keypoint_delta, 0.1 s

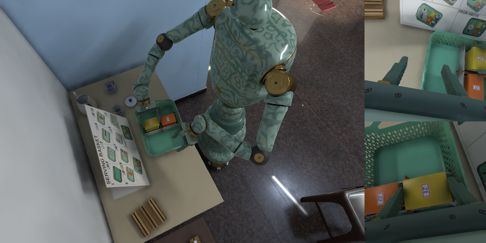R -184 1230 594, 22 77 -60, -94 -1 -35, 87. L -27 1133 428, -61 77 -21, -33 -1 94, 68. Base. Camera 1310, 0 90 44, 100 0 0

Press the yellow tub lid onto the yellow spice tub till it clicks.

R498511500491494491512497501 L500500500 B500500500
